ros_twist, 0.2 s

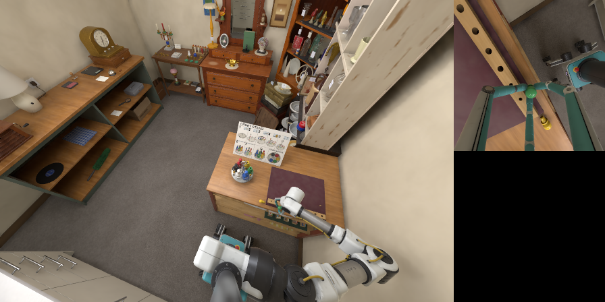R 415 -234 837, 0 1 -100, -57 82 0, 16, tips 0 -12 198, 14 9 199, -12 8 199. Base. Camera 45 16 1957, 51 21 -84, 37 -93 -1

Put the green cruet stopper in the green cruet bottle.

twist: {linear: {x: 0.102, y: 0.159, z: 0.135}, angular: {x: -0.03, y: 0.02, z: -0.53}}
gripper: {position: 0.021}
thumb: {thumb_x: 0.000, thumb_y: 0.000, thumb_z: 0.000}
index: {index_x: 0.000, index_y: 0.000, index_z: 0.000}
middle: {middle_x: 0.000, middle_y: 0.000, middle_z: 0.000}
cmd_vel: {linear: {x: 0.000, y: 0.000}, angular: {z: 0.00}}
